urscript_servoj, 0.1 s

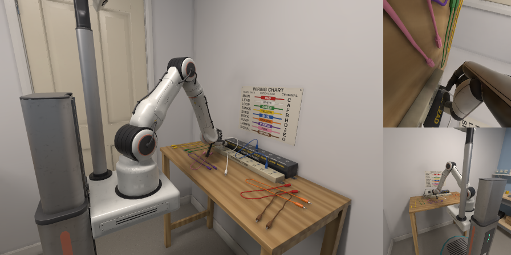R joints -22 37 115 -8 -54 -51, 732 308 61, 92 -1 -38, 1 100 1, 0, tips 25 53 155, 26 80 156, 9 64 90, -15 61 80, -32 59 73. Torso joints 556. Base. Camera -81 -642 472, 48 84 -24, 87 -50 1
servoj([-0.3804, 0.6467, 2.0017, -0.1426, -0.9358, -0.8843])
rq_move(255)
set_thumb([0.025, 0.053, 0.155])
set_index([0.026, 0.080, 0.156])
set_middle([0.009, 0.064, 0.090])
set_ring([-0.015, 0.061, 0.080])
set_little([-0.032, 0.059, 0.073])
set_torso([0.556])
set_base([0.000, 0.000, 0.0000])

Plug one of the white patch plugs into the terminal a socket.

servoj([-0.3803, 0.6571, 1.9983, -0.1388, -0.9424, -0.8860])
set_thumb([0.025, 0.056, 0.154])
set_index([0.027, 0.076, 0.154])
set_middle([0.009, 0.064, 0.091])
set_ring([-0.015, 0.061, 0.081])
set_little([-0.030, 0.059, 0.073])
set_base([0.000, 0.000, -0.0001])
